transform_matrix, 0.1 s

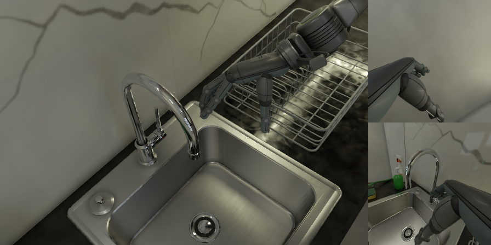R 506 -450 1058, 30 41 -86, 94 -26 20, 114, tips 18 -13 147, 25 124 148, 5 125 149, -15 125 145, -33 123 122. L 660 499 1211, 98 -14 14, -13 -99 -8, 114, tips 18 13 147, 25 -124 148, 5 -124 149, -15 -125 145, -33 -123 122. Camera 593 0 1624, 4 -63 -78, -100 5 -8
right matrix: 0.145 0.944 0.296 0.506 0.875 -0.262 0.407 -0.450 0.462 0.199 -0.864 1.058; gripper: 0.114; thumb: 0.018 -0.013 0.147; index: 0.025 0.124 0.148; middle: 0.005 0.125 0.149; ring: -0.015 0.125 0.145; little: -0.033 0.123 0.122
left matrix: -0.153 -0.127 0.980 0.660 -0.065 -0.988 -0.138 0.499 0.986 -0.085 0.143 1.211; gripper: 0.114; thumb: 0.018 0.013 0.147; index: 0.025 -0.124 0.148; middle: 0.005 -0.124 0.149; ring: -0.015 -0.125 0.145; little: -0.033 -0.123 0.122

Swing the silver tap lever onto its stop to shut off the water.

right matrix: 0.143 0.946 0.290 0.503 0.873 -0.259 0.413 -0.449 0.466 0.194 -0.863 1.059
left matrix: -0.153 -0.127 0.980 0.660 -0.064 -0.988 -0.138 0.498 0.986 -0.084 0.143 1.211
